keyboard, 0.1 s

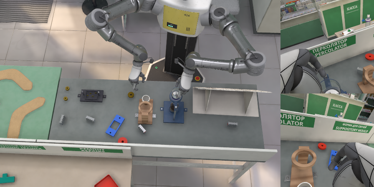R -44 1815 976, 26 95 -18, -59 0 -81, 34, tips 14 16 125, 16 85 126, 7 47 80, -11 43 71. L 174 1734 894, -35 94 0, 2 0 100, 31, tips 14 -18 124, 16 -83 124, 7 -47 78, -11 -43 69. Base. Camera 2812, -2 89 45, 100 2 0

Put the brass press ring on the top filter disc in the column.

R> a1 f2 w1 e1 L> r4
